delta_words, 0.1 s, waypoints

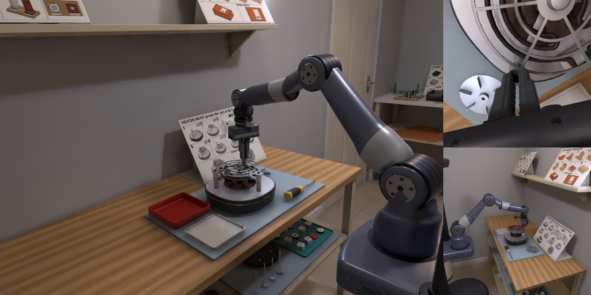R 66 418 1158, -1 100 1, -90 -1 -43, 8. Base. Camera 571, -2 31 95, 100 5 0

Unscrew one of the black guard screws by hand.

R down 1 tipaway 0 open 10 B500500500
